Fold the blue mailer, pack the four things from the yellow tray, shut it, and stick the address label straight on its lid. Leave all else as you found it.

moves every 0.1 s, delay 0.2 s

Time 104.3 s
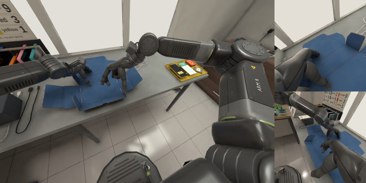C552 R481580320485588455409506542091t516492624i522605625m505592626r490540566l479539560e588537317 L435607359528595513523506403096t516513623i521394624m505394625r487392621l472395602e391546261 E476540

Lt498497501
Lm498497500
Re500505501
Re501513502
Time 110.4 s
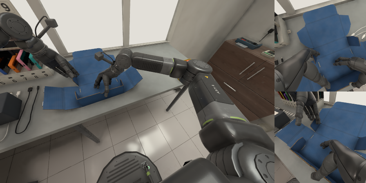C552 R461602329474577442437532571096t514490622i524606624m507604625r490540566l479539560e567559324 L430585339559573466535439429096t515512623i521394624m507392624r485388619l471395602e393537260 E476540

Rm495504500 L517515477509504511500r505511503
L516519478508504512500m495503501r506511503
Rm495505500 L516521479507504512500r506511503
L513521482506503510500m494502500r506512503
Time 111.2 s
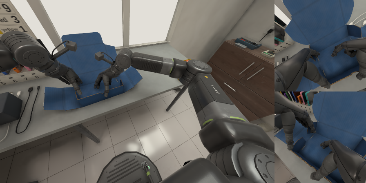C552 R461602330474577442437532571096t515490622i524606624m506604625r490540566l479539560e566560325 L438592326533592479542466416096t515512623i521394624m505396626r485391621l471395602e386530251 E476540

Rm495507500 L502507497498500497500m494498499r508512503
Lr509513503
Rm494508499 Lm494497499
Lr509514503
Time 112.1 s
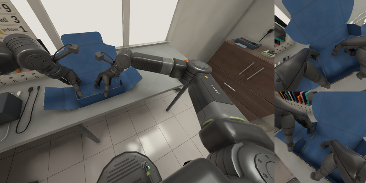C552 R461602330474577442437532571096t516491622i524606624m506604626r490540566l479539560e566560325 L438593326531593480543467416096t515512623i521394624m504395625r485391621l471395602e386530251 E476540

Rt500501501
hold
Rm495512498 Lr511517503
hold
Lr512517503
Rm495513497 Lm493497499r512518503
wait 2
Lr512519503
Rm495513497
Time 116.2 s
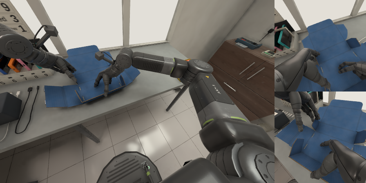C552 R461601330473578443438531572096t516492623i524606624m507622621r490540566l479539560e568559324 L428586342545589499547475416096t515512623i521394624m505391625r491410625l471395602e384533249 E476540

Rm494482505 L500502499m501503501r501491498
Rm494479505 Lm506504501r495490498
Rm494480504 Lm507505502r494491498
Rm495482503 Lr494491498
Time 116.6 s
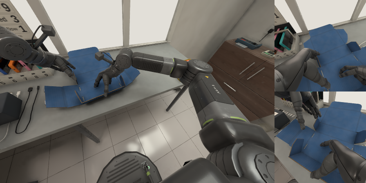C552 R461601330473578443437531572096t516492623i524606624m507616623r490540566l479539560e567559324 L427585343546589504548479415096t515512623i521394624m498389624r497404624l471395602e383533248 E476540

Rt500501500m495486503 Lm502504501
Lr498497499
Rm496494502 Lr497499500
Rm496496501 L501501500
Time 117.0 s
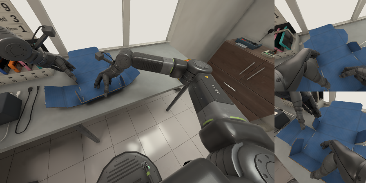C552 R461602330474577443437531571096t516491623i524606624m506601626r490540566l479539560e567560324 L427585343546589504549479415096t515512623i521394624m504394625r490394622l471395602e383534248 E476540

Rm496498501
Rm497500500
Rm497503500 L500499500
Rm497504500
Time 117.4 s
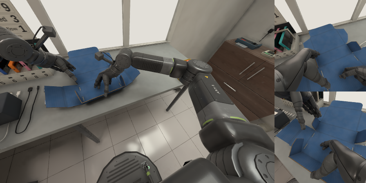C552 R461602330474577442437532571096t516492623i524606624m505599626r490540566l479539560e567560324 L427586344545589504549479415096t515512623i521394624m504394625r487393622l471395602e383534248 E476540

Rm497506500
Rm497507500
Rt500501500m498508500
Rm498509500
Rm498510499
Rm498512499
Rm498513499
Rm498514499
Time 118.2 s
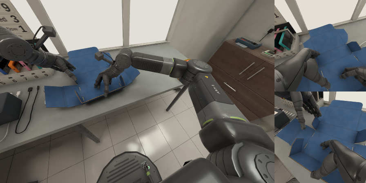C552 R461602330474577442438532571096t516493623i524606624m506600626r490540566l479539560e567560324 L427586344545589504549479415096t515512623i521394624m504394625r487393622l471395602e383534248 E476540

Rm497515498
Rm497516498
Rm497517498
Rm497518497
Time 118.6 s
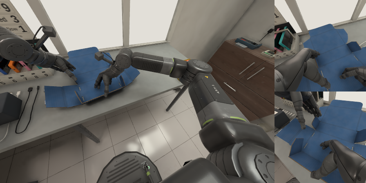C552 R461602330474577442438533571096t516493623i524606624m506601626r490540566l479539560e567559325 L427586344545589504549479415096t515512623i521394624m504394625r487393622l471395602e383534249 E476540

Rm497519497
Rt500497500
Rt500496500m497519496
Rt499496500m496517496
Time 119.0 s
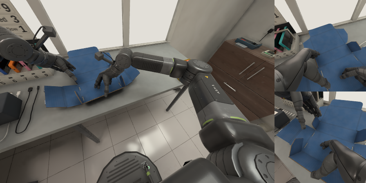C552 R461602330474577442438533571096t516493623i524606624m506602626r490540566l479539560e567559325 L427586344545589504549479415096t515512623i521394624m504394625r487393622l471395602e383534249 E476540

hold
Rt500499500
Rm494508498
Rm494505499
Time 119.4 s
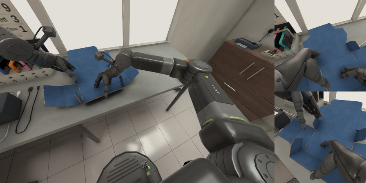C552 R461601330474577442437532571096t515488623i524606624m508613624r490540566l479539560e567560325 L427586344545589504549479415096t515512623i521394624m504394625r487393622l471395602e384534249 E476540

Rm493501500
Rm493499501
Rm493497501
Rm492496502
Rm492494502
Rm492493502
Rm492491503
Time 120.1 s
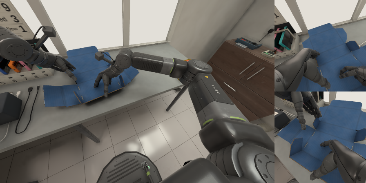C552 R461601330473577443437531571096t515488623i524606624m508615623r490540566l479539560e567560324 L427586344546589504549479415096t515512623i521394624m504394625r487393622l471395602e384534248 E476540

Rm492490503
Rm492488503
Rm492487503
Rm493489502
Rm494492502
Rm495495502
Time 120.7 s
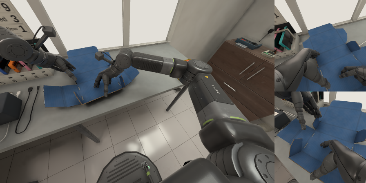C552 R461601330473577443437531571096t515488623i524606624m505608625r490540566l479539560e567560324 L427586344546589504549479415096t515512623i521394624m504394625r487393622l471395602e384534248 E476540

Rm496498501
Rm497502501
Rm497505500
Rm497507500
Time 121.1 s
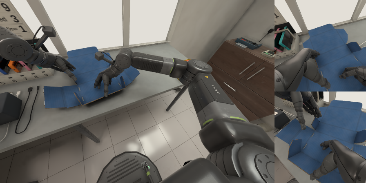C552 R461602330474577442437532571096t515488623i524606624m504598626r490540566l479539560e567560324 L427586344545589504549479415096t515512623i521394624m504394625r487393622l471395602e384534248 E476540

Rm498509500
Rm498511500
Rm499512499
Rm499514499
Rm499515498
Rm499516498
Rm499518498
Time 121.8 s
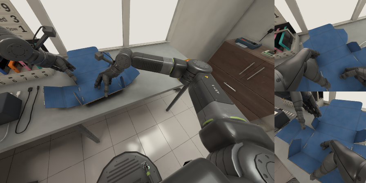C552 R461602330474577442438533571096t515488623i524606624m505599626r490540566l479539560e567559325 L427586344545589504549479415096t515512623i521394624m504394625r487393622l471395602e383534248 E476540

Rm499519497
Rm499520497
Rm497518496
hold
hold
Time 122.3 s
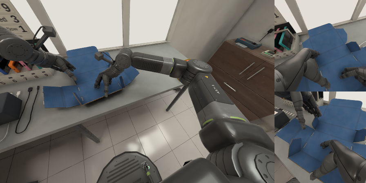C552 R461602330474577442438532571096t515488623i524606624m508606625r490540566l479539560e567559325 L427586344545589504549479415096t515512623i521394624m504394625r487393622l471395602e383534249 E476540

Rm494509498
Rm494506499
Rm493503500
Rm493501501
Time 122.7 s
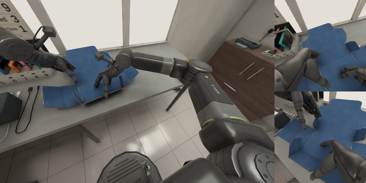C552 R461602330474577442437532571096t515488623i524606624m509614623r490540566l479539560e567560325 L427586344545589504549479415096t515512623i521394624m504394625r487393622l471395602e383534249 E476540

Rm492499501
Rm492498502
Rm492496502
Rm492495502
Rm492494502
Rm492492502
Rm492491502 L501500501502500501500
Rm492490502 L504502512509503508500e505497506
Rm492489502 L508505524517506515500
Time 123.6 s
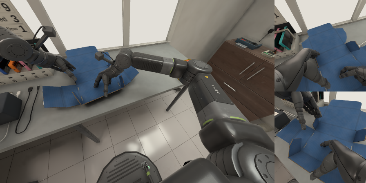C552 R461601330473577443437531571096t515488623i524606624m507613624r490540566l479539560e567560324 L427586344545589504549479415096t515512623i521394624m504394625r487393622l471395602e384534248 E476540

Rm493490502 L511507533522509519500
L512513534522509519500
L509528528518508516500
L507542519513505511500e507530516
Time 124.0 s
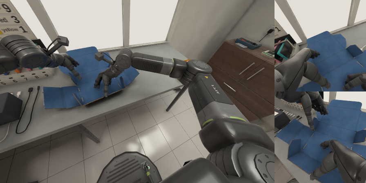C552 R461602330474577442437531571096t515488623i524606624m504603625r490540566l479539560e567560325 L429588353530593520543505410096t515512623i521394624m504394625r487393622l471395602e386534252 E476540

Rm496502501 L503546509507503506500e504531511
R503505495498499498500m497504501 L501538503504501502500e502526506
R510498488504494502500m497507501 L500522500
R516491482510490507500m497509500 L500511499
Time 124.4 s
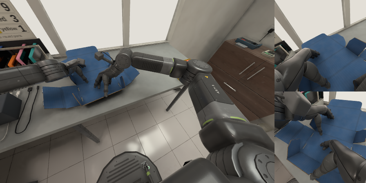C552 R461601330474577442437532571096t515488623i524606624m504598626r490540566l479539560e567559324 L431602360520592532535524409096t515512623i521394624m504394625r487393622l471395602e389542257 E476540

R518489481517488512500m498507500
R514490486521491516500m503502499
R508497491524494518500m505500499
R503501496524498520500 Lt499499500
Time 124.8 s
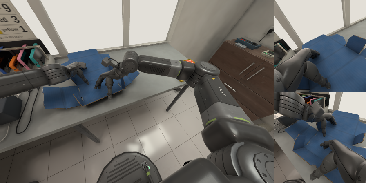C552 R466599325471583452427514567096t516488623i524606624m501608626r490540566l479539560e574560323 L430604361521592533535524410096t516513623i521394624m504394625r487393622l471395602e389545258 E476540

R498501503523499520500
R494500509519500518500 Lt498499500
R490497514509500509500e499505499
R488496517497499500500
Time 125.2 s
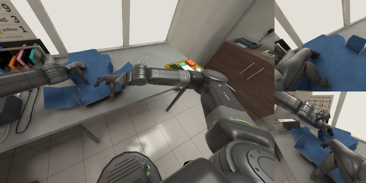C552 R466600326452585477426475563096t515488623i524606624m506607625r490540566l479539560e585566318 L430604361521592532535524409096t516513623i521394624m504394625r487393622l471395602e389545258 E476540

R486496521488499491500
R486500521484499487500t497503501
R487503520482500485500t496504501 Lt499499500
R489506517482500485500t496505501
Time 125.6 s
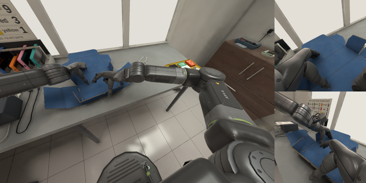C552 R461599332453584474426478563096t518485622i524606624m506607625r490540566l479539560e582564320 L430605361521592532535524409096t515512623i521394624m504394625r487393622l471395602e389545258 E476540

R493507511483500485500t495505501
R497508504483499485500t496505501 Lt499498501
R500508501484500486500t495507502
R501508499485500486500t496508502 Lt499499500
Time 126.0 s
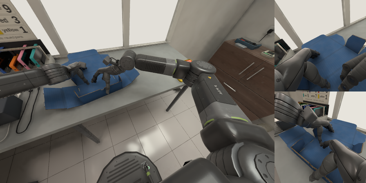C552 R459601337468583455425507565096t516484622i524606624m506607625r490540566l479539560e570560324 L430605361521592532535524409096t515512623i521394624m504394625r487393622l471395602e389545258 E476540

R501507499488500487500
R501506499490499488500t496510503
R501505499493499492500t497509503
Rt498509503m498498501
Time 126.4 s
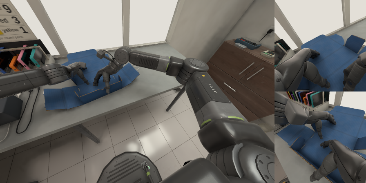C552 R459602336480578441428530563096t515485622i524606624m507607625r490540566l479539560e562559326 L430605361521592532535524409096t515512623i521394624m504394625r487393622l471395602e389545258 E476540

Rt498511503 Lt500499500
Lt500498500
Rt498512503m496496502 Lt500496500
Rt498512503
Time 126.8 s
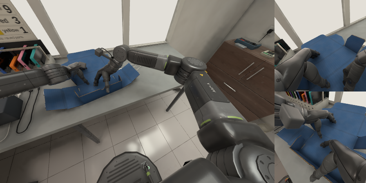C552 R460602336483577439429534562096t515485622i524606624m509609624r490540566l479539560e560558326 L430605361521592532535524409096t515512623i521394624m504394625r487393622l471395602e389545259 E476540

Rm495495502
L500509500t500496501
Rt498510502m495494503
Rt498509502m495493503
Rt498508502m495493503
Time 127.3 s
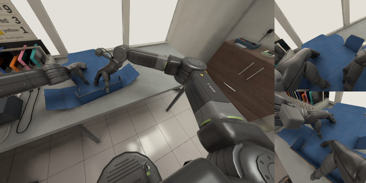C552 R460602336483577439429533562096t514487623i524606624m508609624r490540566l479539560e560558326 L430605361521592532535523409096t515511622i521394624m504394625r487393622l471395602e389545259 E476540

Rt498506501m495493502 Lt501496501
Rt498505501m495493502
Rt499505500
Rm495493502
Rm495492502
Rt499503501m494493502
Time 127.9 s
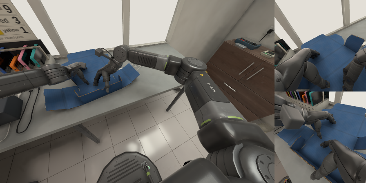C552 R459602336482577439429532562096t514489623i524606624m507607625r490540566l479539560e560558326 L430605361521592532535523409096t515511622i521394624m504394625r487393622l471395602e389545259 E476540

Rt498503501m494493502
Rt499504501 L499497499499498500500
L497479497496497499500
L493464494490494496500
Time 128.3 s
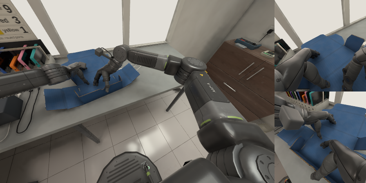C552 R459602337482577439429532562096t514489622i524606624m506606625r490540566l479539560e560558326 L431605361521592532535523409096t515511622i521394624m504394625r488393622l471395602e389545258 E476540

L489458488483492493500t499503500
Rt498504501 L487464484477491490500t499504500
Rm495494501 L487467483475491489500t499504500
L487468484475491488500t500502500e511482507
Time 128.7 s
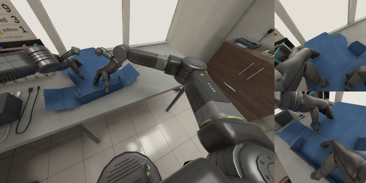C552 R459602336482577439428532562096t515490622i524606624m506606626r490540566l479539560e561558326 L428594357524595518543506410096t516509623i521394624m504394625r487393622l471395602e389537257 E476540

L487470484474491488500
L489477488473493489500
L492489493473496489500
L497501500475499490500
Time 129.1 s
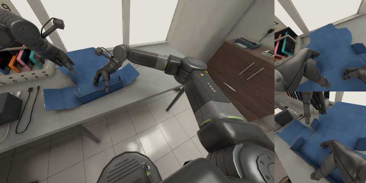C552 R459602336483577439428533562096t515489622i524606624m506606625r490540566l479539560e561558326 L423582350538592491552471420096t515512623i521394624m504394625r487393622l471395602e393529258 E476540

Rt499504501 L499509504478501491500
L503512502485502494500
Rm495498501 L506513497492501497500
Rm496500501 L507513492498500499500
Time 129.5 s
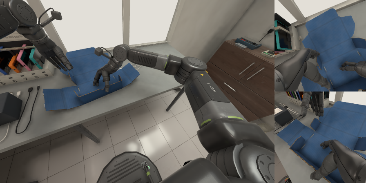C552 R460602336483577439429533562096t515490622i524606624m506603625r490540566l479539560e561558326 L422582349548580464547442434096t515512623i521394624m504394625r487393622l471395602e405533269 E476540

Rm496502501 L507513491
Rm496503501 L508514492
Rt498503501m497504501 L508513492
L508513492
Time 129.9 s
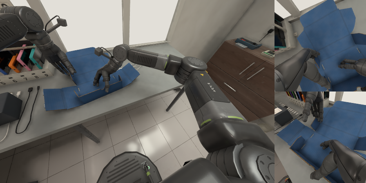C552 R460602336483577439429533562096t516490623i524606624m505602626r490540566l479539560e561558326 L425587347549578461546438436096t515512623i521394624m504394625r487393622l471395602e407536271 E476540

Rt498503500m497505500 L508513492r501500500e493501495
Rt497503500m497506500 L507510494
Rm497507500 Lm498501500r503501500
Rt498503500m497508499
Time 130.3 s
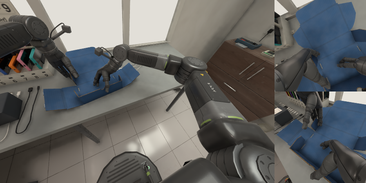C552 R460602336483577439429533562096t515490623i524606624m505602626r490540566l479539560e561558326 L428591344549578461546439436096t515512623i521394624m506393625r485392621l471395602e403537269 E476540

Rm498509499 Lm497501501r504502501
Rt498502501m498510499 Lm497501501r504503501
Rm498511499 Lr505503501
Rt498502501
